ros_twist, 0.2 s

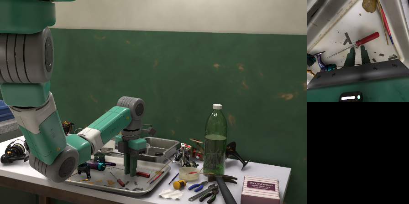R 529 14 768, 1 0 -100, -34 -94 0, 18. Camera -611 -563 1236, 90 39 -17, 41 -91 3

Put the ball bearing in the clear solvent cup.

twist: {linear: {x: -0.001, y: 0.001, z: -0.005}, angular: {x: 0.00, y: 0.00, z: 0.02}}
gripper: {position: 0.018}
